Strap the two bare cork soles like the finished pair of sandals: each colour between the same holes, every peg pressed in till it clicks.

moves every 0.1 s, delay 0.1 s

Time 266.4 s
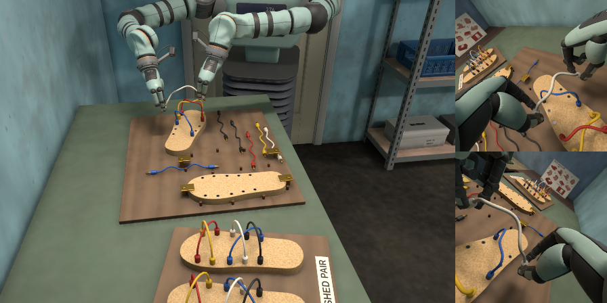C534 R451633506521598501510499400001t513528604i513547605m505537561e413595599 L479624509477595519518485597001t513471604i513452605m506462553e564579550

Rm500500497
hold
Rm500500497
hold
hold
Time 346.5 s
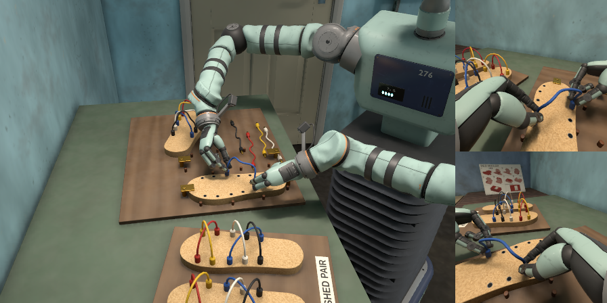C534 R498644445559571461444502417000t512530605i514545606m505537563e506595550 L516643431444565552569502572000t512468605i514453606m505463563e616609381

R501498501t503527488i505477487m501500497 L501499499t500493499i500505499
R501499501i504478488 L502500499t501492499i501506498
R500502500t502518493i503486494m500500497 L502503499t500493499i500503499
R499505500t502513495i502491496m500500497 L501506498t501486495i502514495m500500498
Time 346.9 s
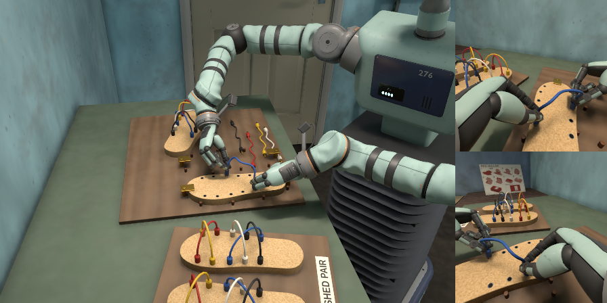C534 R498644445559571461444501417000t513533604i515542604m506537560e506595550 L516643430444565552569502572000t512467606i513453606m505463563e616609381

R499508500t502515494i502489495 L501508498m500500497
R499510500t502518493i502486494m500500497 L500511499t501490496i502511496
R499510500t502521491i502484492 L499511499m500500498
Rt502524489i503481490m500500498 L499508498500499500500i502510497
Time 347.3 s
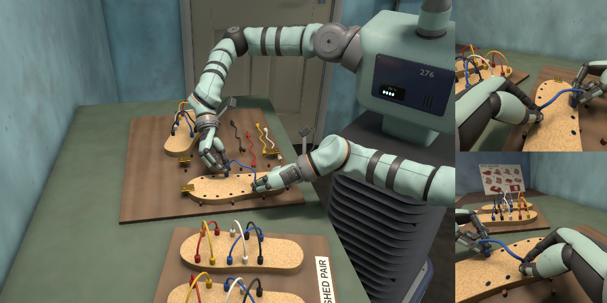C534 R497646445559570460443501417000t514532605i516541604m505537556e506598549 L516646430444564552570502572000t513467605i514454606m505463560e617611381

R500507499t502527487i503479488m500500498 L499508498
R500508499t503529485i504477486m500500498 L499508499500500499500
hold
Rm500501499
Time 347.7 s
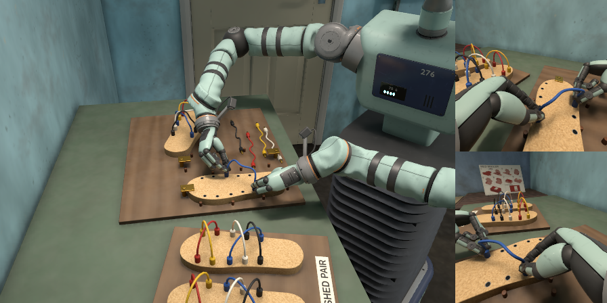C534 R497646445559570460443501418000t513532605i515541604m505537554e506598549 L516646430443564552569502572000t516468606i515455606m505463559e617612381

Rm500501499
L498505500
L498503500
L498500500t498490497i501508497
L497497500t498497498i500502499m500500501e497494500
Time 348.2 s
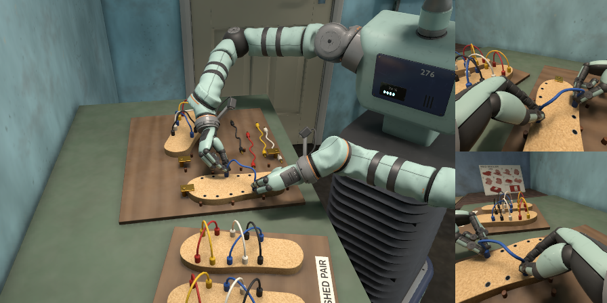C534 R497646445559570460443501417000t513532605i515541604m505538553e506598549 L516646430444564552569502572000t516468606i515455606m505463559e617612381

L497495501t497504499i499495499m500500503e496493500
L498494502t497507499i498493499
L498494502t498507499i498492499
L499495501i499495500
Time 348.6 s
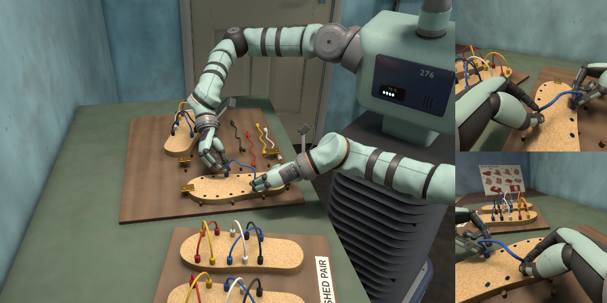C534 R497646445559570460444501417000t513532605i515540604m505538553e506598549 L515644431444565552569502572004t513473604i513449605m505463562e615610381

Lt500502500
hold
Lt500497500i500502500
Lt500495500i500504500
Lt500495500i500504500
Lt500496500i500504500
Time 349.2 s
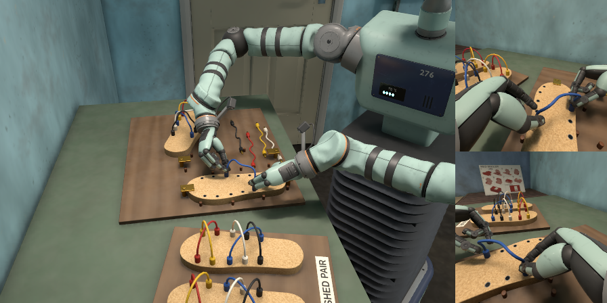C534 R497646445559570460444501417000t513532605i515540604m505538553e506598549 L515643431444565552569502572005t513473604i513449605m505463562e615609381

Lt500496500i500505500
Lt500496500i501505500
Lt500495500i501505500
Lt500495500i501505500
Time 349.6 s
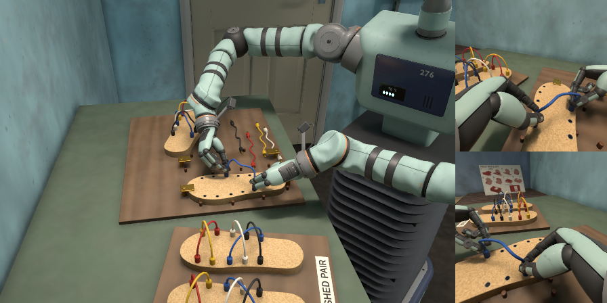C534 R497646445559570460444501417000t513532605i515541604m505538553e506598549 L515643431444565552569502572000t513469605i514454606m505463562e615609381

Lt500493500i501506499
L499500500t500496499
Lt501485495i502514495m500501499
Lt502475489i504525488m500500497
